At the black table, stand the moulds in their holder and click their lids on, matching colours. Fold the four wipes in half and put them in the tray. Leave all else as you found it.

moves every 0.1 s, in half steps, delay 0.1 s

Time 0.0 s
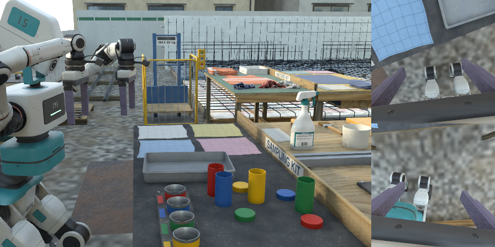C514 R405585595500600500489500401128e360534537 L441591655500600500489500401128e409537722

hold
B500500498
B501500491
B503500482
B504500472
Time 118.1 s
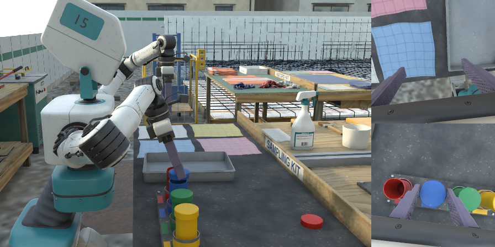C514 R498608522534594504512500401060e458563448 L482587654500600500512500401128e431552699

R498506500
R498506500
R500506500
R500506500
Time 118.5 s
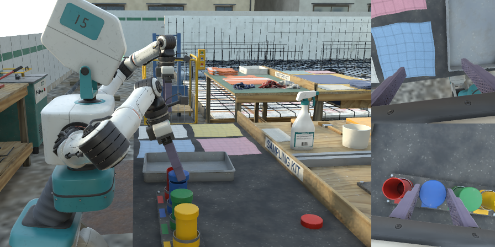C514 R497609522534594504512500401060e458564448 L482587654500600500512500401128e431552699

R500506500
R500506500
R500506500
R500506500
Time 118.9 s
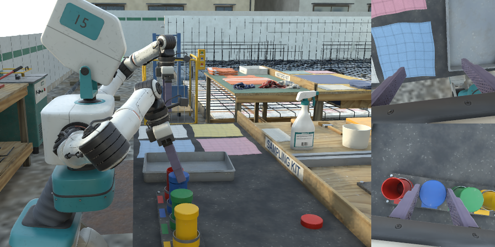C514 R497611522534594504512500401060e458564448 L482587654500600500512500401128e431552699

R500504500
R500504500
R500506500
R500510500
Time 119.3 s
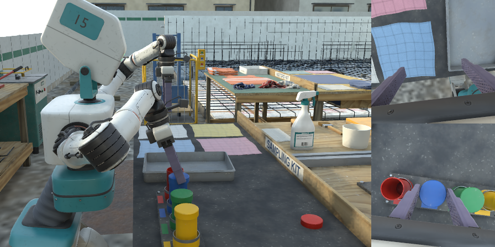C514 R497611522534594504512500401060e458564447 L482587654500600500512500401128e431552699

R500512500
R500500500
R502492500
hold
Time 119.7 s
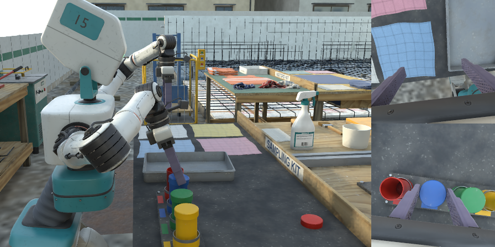C514 R498612522534594504512500401060e459564448 L482587654500600500512500401128e431552699

hold
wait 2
R500496500500500498500
R500492500499500496500
R500494500501500496500
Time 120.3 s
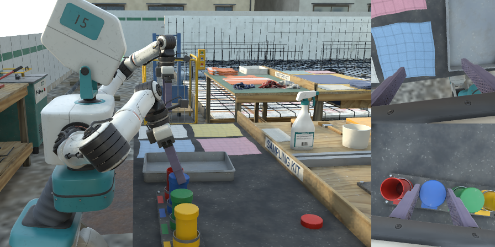C514 R498611522535594504512500401060e458564447 L482587654500600500512500401128e431552699

R500496500501500496500
R500496500501500496500
R498498500501500494500
R496500499
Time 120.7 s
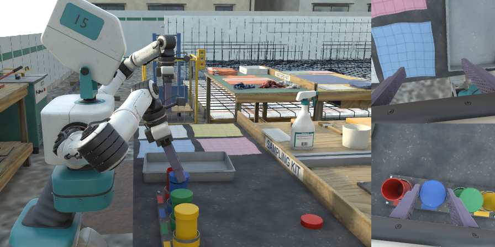C514 R498610522538592505512500401060e457565447 L482587654500600500512500401128e431552699

R496498499499500496500
hold
R498500500500500498500
hold
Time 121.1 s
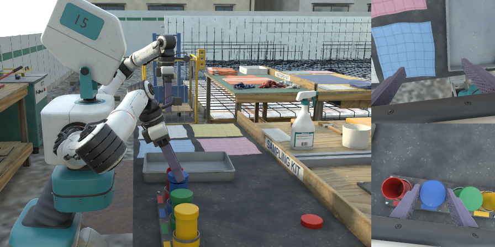C514 R497610522540591505512500401060e457565446 L482587654500600500512500401128e431552699

hold
hold
R500502500
R500504500
R500506500
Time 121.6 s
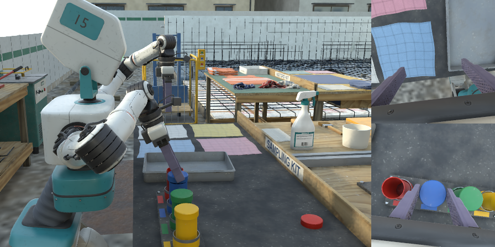C514 R497610522541591505512500401060e457565446 L482587654500600500512500401128e431552699

R500506500
R500506500
R500506500
R500508500
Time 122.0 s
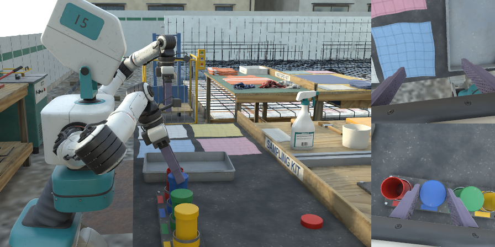C514 R497611522541591505512500401060e457565446 L482587654500600500512500401128e431552699

R500510500
R500510500500500502500
R500500500500500500500
R500500498
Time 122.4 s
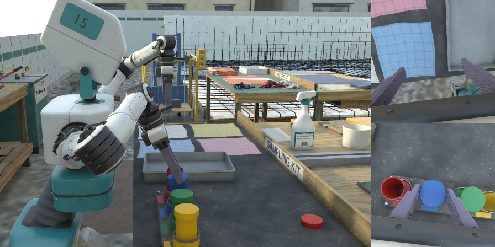C514 R497612522541591506512501401060e456566446 L482587654500600500512500401128e431552699

hold
hold
hold
hold
R500500500500500502500
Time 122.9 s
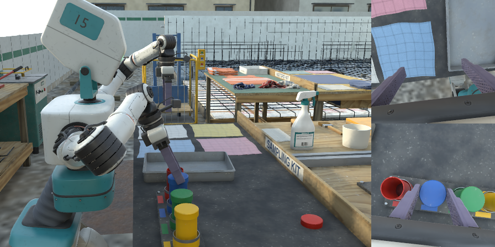C514 R497612522541591505512500401060e456566446 L482587654500600500512500401128e431552699

hold
R502500500
R502500500498500502500
R502500500499500504500
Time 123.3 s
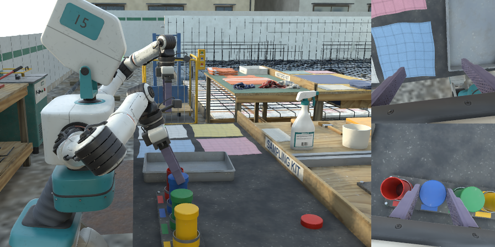C514 R497612522540592505512500401060e457566446 L482587654500600500512500401128e431552699

R502500500499502504500
R500502500501500504500
R500502500501500504500
R500504500499500506500
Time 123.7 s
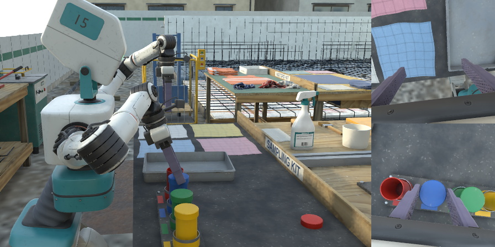C514 R497612522537593505512500401060e458566447 L482587654500600500512500401128e431552699

R500504500499500506500
R500504500499500504500
R498504500499500504500
hold
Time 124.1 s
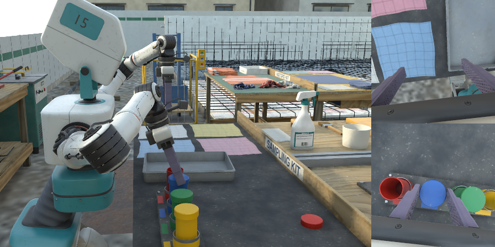C514 R497613522533594504512500401060e459565447 L482587654500600500512500401128e431552699

R500502500
R500504500
R500504500
R500502500
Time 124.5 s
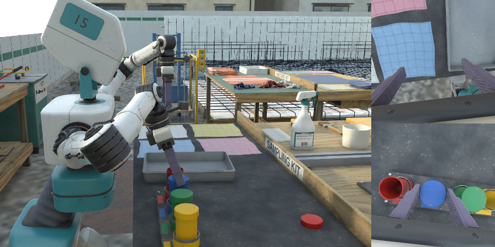C514 R497613522532595504512500401060e459565448 L482587654500600500512500401128e431552699

R500502500
R500504500
R500504500
R500504500
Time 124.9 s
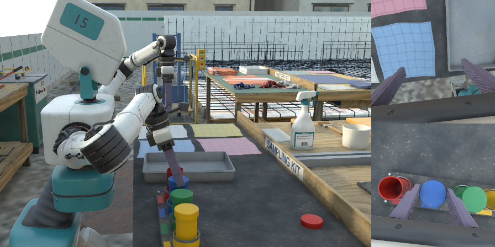C514 R497614522533594504512500401060e459566447 L482587654500600500512500401128e431552699

hold
R500506500
R500508500
hold
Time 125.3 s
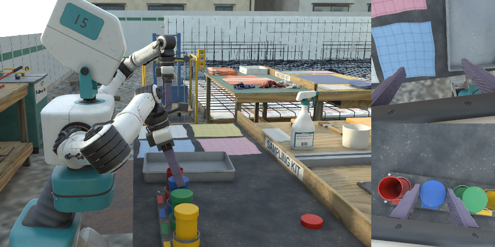C514 R497614522533594504512500401060e459566447 L482587654500600500512500401128e431552699

R500500500
hold
hold
hold
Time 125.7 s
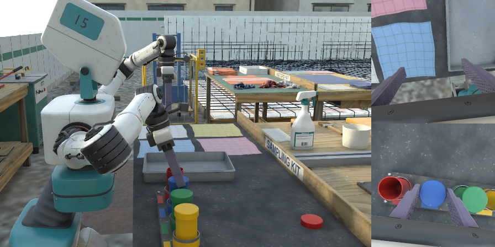C514 R497614522533594504512500401060e459566447 L482587654500600500512500401128e431552699

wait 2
R500502500
R500508500
R500512500
R500518500
R500522500
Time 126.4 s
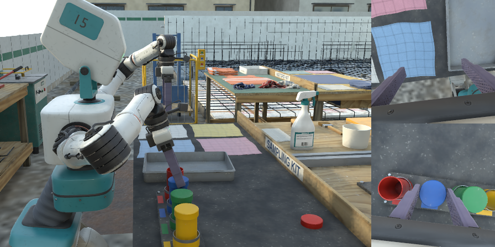C514 R497614522534594504512500401060e459566447 L481587654500600500512500401128e431552699

R500524498
R500524498501500504500
R500524498
R500524498
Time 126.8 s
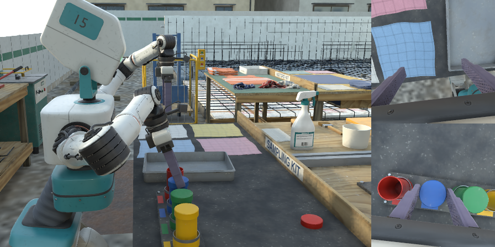C514 R497615522534594504512500401060e459566447 L481587655500600500512500401128e431552699

R500524498
R500526498
hold
hold
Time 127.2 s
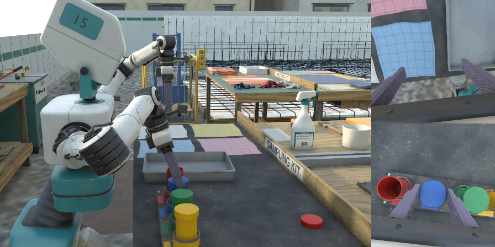C514 R497615522534594504512500401060e459567447 L481587655500600500512500401128e431552699

hold
R502508500500500502500
R500512498499500504500
R500508498
R500504498
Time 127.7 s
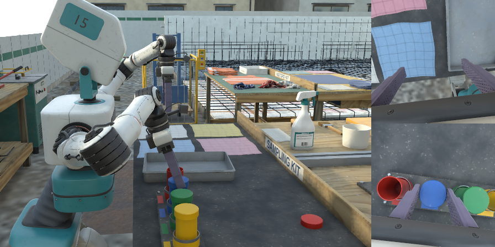C514 R497615522533594504512500401060e459567447 L482587655500600500512500401128e431552699

R500500498
R500494498
R500490500
R500488502
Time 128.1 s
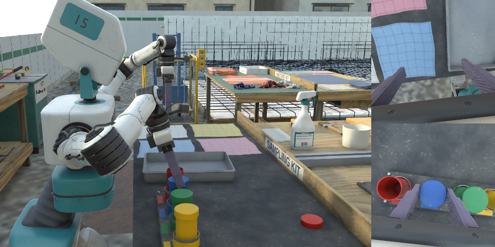C514 R497615522532595504512500401060e459566447 L482587654500600500512500401128e431552699

R500488500
R500488500
R500490500
R500490500500500502500
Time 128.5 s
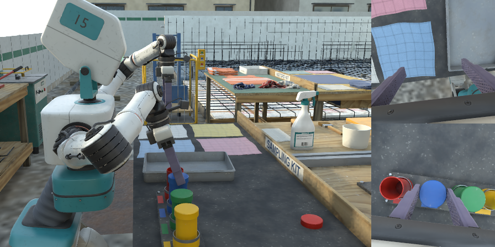C514 R497612522532595504512500401060e460565448 L482587654500600500512500401128e431552699

hold
hold
R500500500
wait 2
R500504500
R500508500500500498500
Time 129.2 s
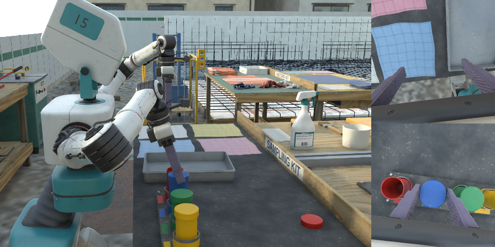C514 R497611522531595504512500401060e460565448 L482587654500600500512500401128e431552699

R500510500
R500508500
R500508500
R500510500
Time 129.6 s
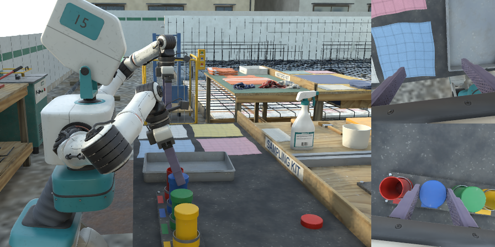C514 R497613522532595504512500401060e460566448 L482587654500600500512500401128e431552699

R500510500500500498500
R500508500
R500508500
R500508500
